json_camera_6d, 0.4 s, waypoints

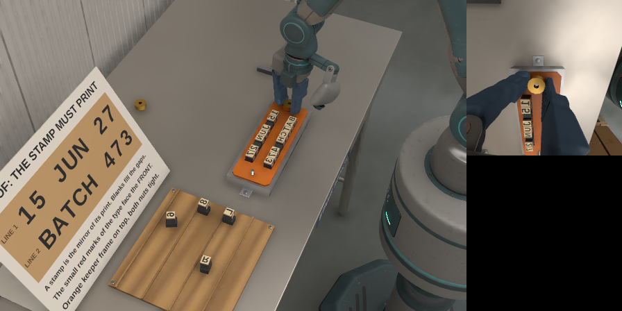R 147 -117 1532, 0 65 76, 76 49 -43, 27. Base. Camera 1129, 0 -66 -76
{"arm": {"position": [0.147, -0.117, 1.532], "rotation": [0.655, -0.572, 0.495, 0.756, 0.495, -0.429], "gripper": 0.027}, "base": [0.000, 0.000, 0.000]}

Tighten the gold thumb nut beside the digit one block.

{"arm": {"position": [0.137, -0.114, 1.529], "rotation": [1.000, 0.001, 0.004, 0.002, 0.755, -0.656], "gripper": 0.015}, "base": [0.000, 0.000, 0.000]}
